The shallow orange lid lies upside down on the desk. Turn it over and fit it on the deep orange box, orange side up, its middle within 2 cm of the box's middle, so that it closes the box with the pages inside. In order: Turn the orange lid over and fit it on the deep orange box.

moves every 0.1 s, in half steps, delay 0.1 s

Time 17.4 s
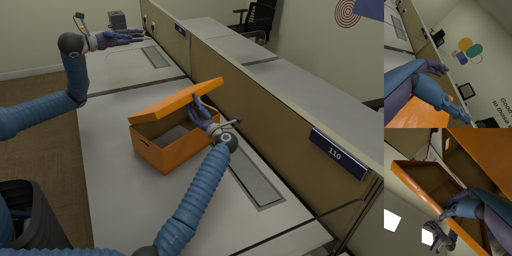C538 R498638479458427554459568560000t515536644i523552642m505550640r490549637e462695338 L443583503599495491490479403116t515527639i523389642m506389642r489388637e343676546

hold
hold
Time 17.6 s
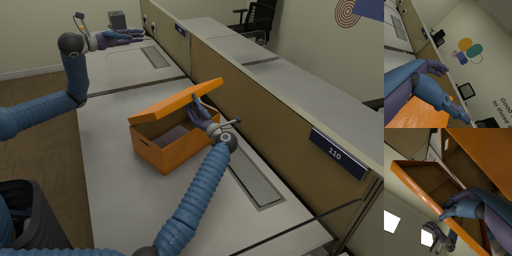C538 R498638479458427554459569560000t515536644i523552642m505550640r490549637e462695338 L443584504599495491490479403116t515527639i523389642m506389642r489388637e343676546

hold
R499502497
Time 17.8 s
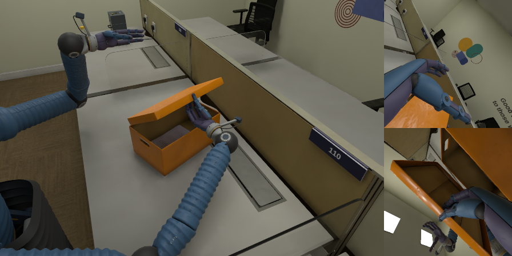C538 R498638479458428554459569560000t515536644i523552642m505550640r490549637e462695337 L443584504599495491490479403116t515527639i523389642m506389642r489388637e343676546

R498508499m500496499r500498499
R498516499
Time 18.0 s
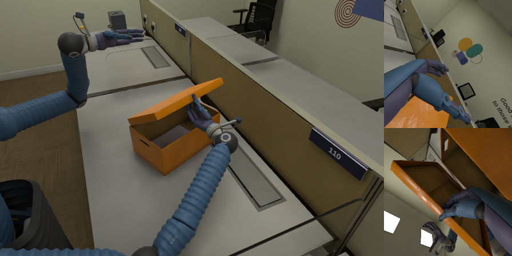C538 R498639479457428554459569560000t515536644i523552642m505550640r490549637e462695337 L443583503599495491490479403116t515527639i523389642m506389642r489388637e343676546

R499522497
R503526495
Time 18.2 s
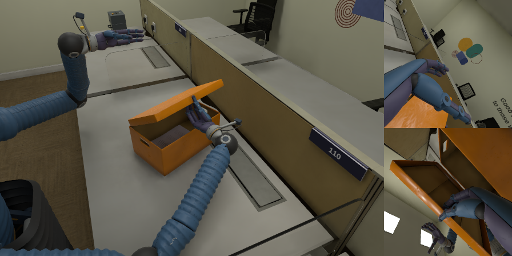C538 R498642479457428554459569560000t515536644i523552642m506550641r490549637e462696338 L443584503599495491490479403116t515527639i523389642m506389642r489388637e343676546

R506528490500502500500
R511534483498502499500
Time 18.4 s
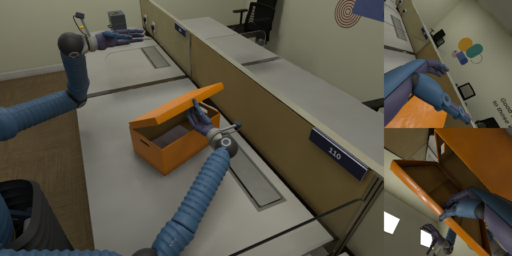C538 R499645479458428554459569560000t515536644i523552642m506550641r490549637e461698338 L443584504599495491490479403116t515527639i523389642m506389642r489389637e343676546

R515542479497500498500
R519550477497500498500e499506494
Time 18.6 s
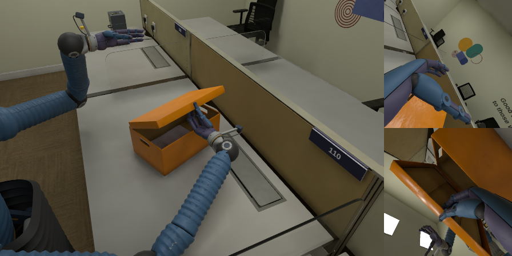C538 R500649477457428555460570559000t515536644i523551642m506550641r490549637e461699336 L442583504599495491490479403116t515527639i523389642m506389642r489389637e343676546

R519556477495500497500t501514499i498491497m500498499r500499499
R519552477496500495500t500505500i499497499m500499500r500499500 L503494492
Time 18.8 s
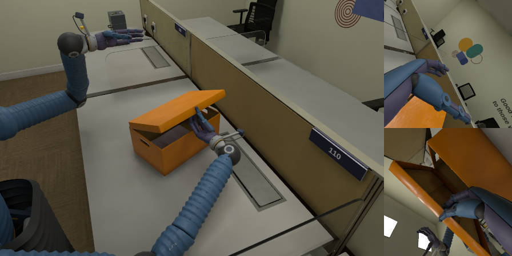C538 R502653476456430556460571558000t515536644i523551642m506550641r490549637e461700335 L442584504599495491490479403116t515527639i523389642m506389642r489388637e342676546

R500496496500500500500t500500501i500500499m500500499r500500499 L503496492
Rt500499500i500500499m500500499r500501500 L501496494
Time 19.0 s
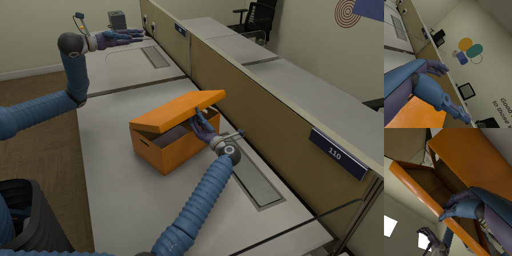C538 R502653476456429556460571559001t515535644i523552643m506551641r490550638e461700335 L442584504599495491490479403116t515527639i523389642m506389642r489388637e343676546

Ri500501500m500501500
Rt500499500i500501500m500501500r500501500 L499492497
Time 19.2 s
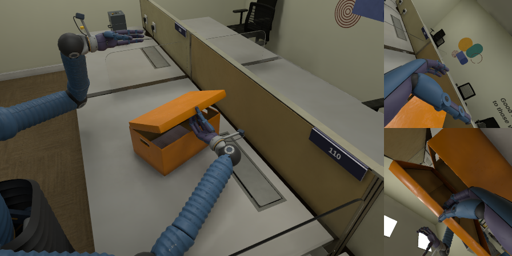C538 R502652476456429556460571559003t515534644i523553642m506551641r490550637e461700335 L443584503599495491490479403116t515527639i523389642m506389642r489388637e343676545

Rt500498500i500503500m500503500r500503500
R499496497t500493500i500505499m500505500r500506500e502492504
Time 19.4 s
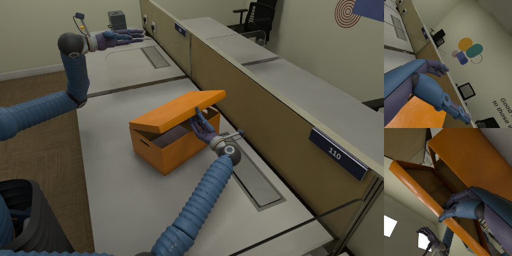C538 R502653476456429556460571559004t515534644i523554642m506552641r490551637e461700335 L443584503599495491490479403116t515527639i523389642m506389642r489388637e343676545

Rt500493500i500504500r500506500e507486500
Rt500495500i500501500m500504501e507482500 L497494498
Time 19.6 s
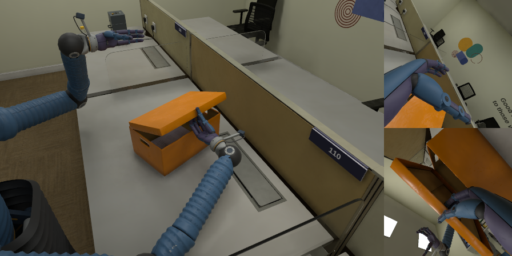C538 R502653475457429556460571558011t515530644i523557642m506555641r490555637e461700334 L443584503599495491490479403116t515527639i523389642m506389642r489388637e343676545

R494492499m500503501
L494496499
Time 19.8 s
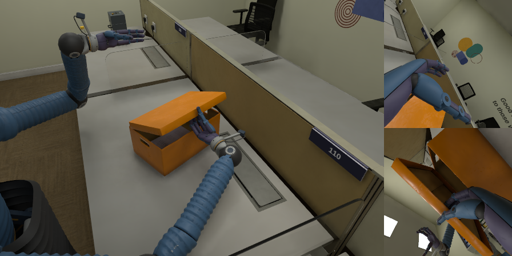C538 R502653475456429556460571558016t515527644i523558642m506557641r490557637e462698333 L443584503599495491490479403116t515527639i523389642m506389642r489388637e343676545

Ri500499500m501502501
R501498498 L500498496
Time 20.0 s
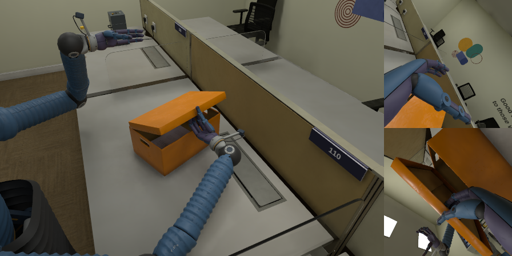C538 R501652476456429556460571558016t515527644i523557642m506559642r490557637e462697333 L442583504599495491490479403116t515527639i523389642m506389642r489388637e342676546

hold
R498494496m500500501
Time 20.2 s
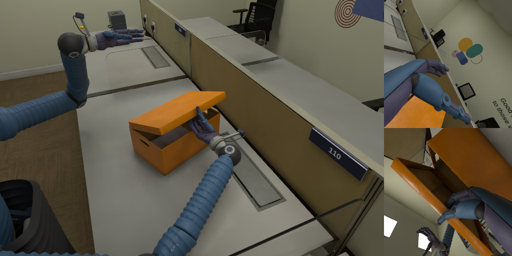C538 R502653476456429556460571558016t515527644i523557642m507559642r490557637e462697333 L443584504599495491490479403116t515527639i523389642m506389642r489388637e342676546

L498496496
R498498496498498499500t500499500i500501500m499501500r500501500
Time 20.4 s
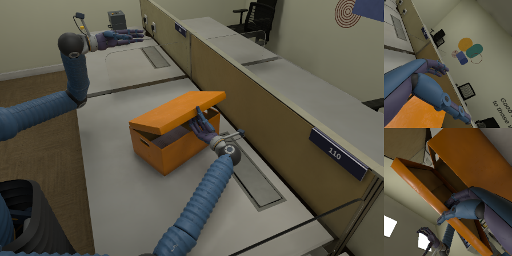C538 R502652476456429556460571558017t515527644i523557642m507559643r490557637e462697333 L443584503599495491490479403116t515527639i523389642m506389642r489388637e343676546

R500500496495494497500
R503502495492490495500
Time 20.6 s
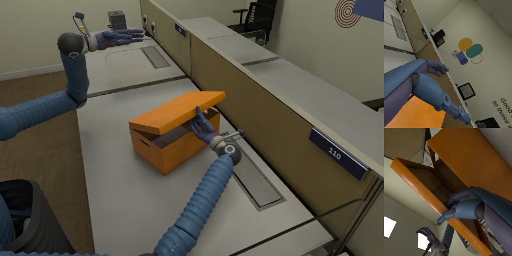C538 R502653475455430556460572557017t515526644i523558642m506560643r490558637e462697333 L443584503599495491490479403116t515527639i523389642m506389642r489388637e342676546

R505506496486486492500
R508512495483484489500i500499500m500499500 L499496497
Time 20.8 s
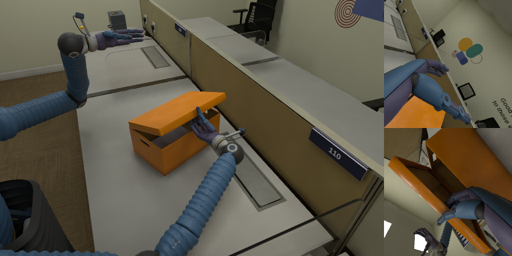C538 R502654475451434557459575553018t515526644i523558642m506560642r490558637e463694334 L443584504599495491490479403116t515527639i523389642m506389642r489388637e342676546

R510514492483484489500m500498500
R508526491486486492500
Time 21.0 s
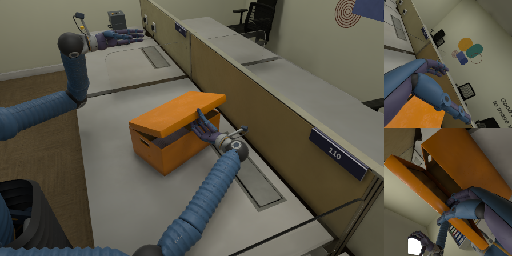C538 R503656475444441558459581543018t515526644i523558642m506559642r490559638e465687337 L443584504599495491490479403116t515527639i523389642m506389642r489388637e342676546

R509536489491490492500m500498500
R509542489494494494500
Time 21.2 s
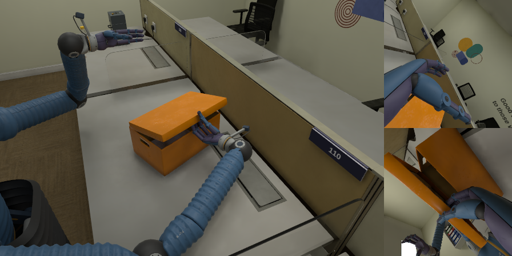C538 R504660474441444558460583539017t515526644i523557642m506559642r490559638e466686338 L443584504599495491490479403116t515527639i523389642m506389642r489388637e342676546

R508542491496496495500
R504542493498498496500t500499500i500501500
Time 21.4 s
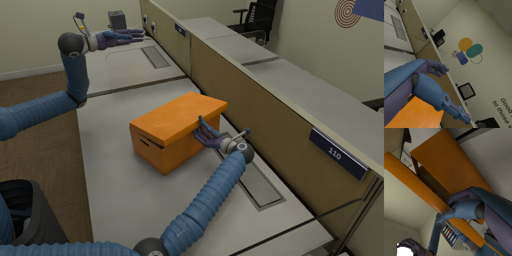C538 R505665473439446558461584537017t515526644i523557642m506558642r490559638e466686339 L443584504599495491490479403116t515527639i523389642m506389642r489388637e342676546

R501538494e495504511
R499536494498500499500t500497500i500502500m501502500r500502500e496504510
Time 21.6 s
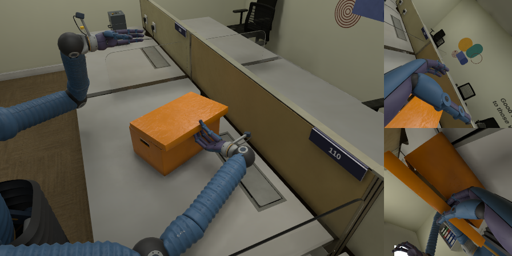C538 R505670473438447558461585536017t515526644i523558642m506558642r490559638e465687340 L443584504599495491490479403116t515527639i523389642m506389642r489388637e342676546

R500534496497500498500i500502500
R499534497498500496500t500497500i500503500m500504500r500503500
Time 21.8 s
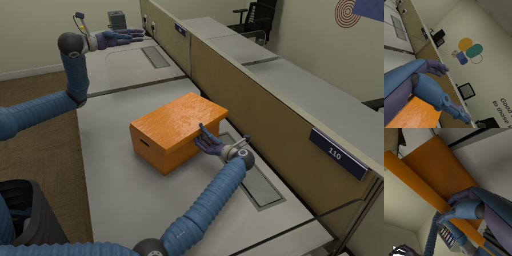C538 R505674473437448558462585535020t515524644i523560642m506559642r490559638e465687339 L443583504599495491490479403116t515527639i523389642m506389642r489388637e342676546

R499528497496500495500t500497500i500503500m500504500r500503500
R500526496494498491500t500497500i500503500r500503500
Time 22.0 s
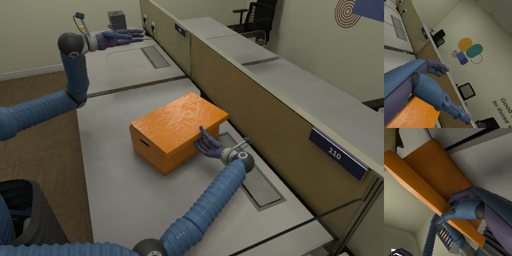C538 R505678473437449559463586534023t515523644i523562643m506561642r490561638e464688340 L443584504599495491490479403116t515527639i523389642m506389642r489388637e342676546

R504528490490498489500t500496500i499504499m500503500r500504500
R506530490486498484500i500502500
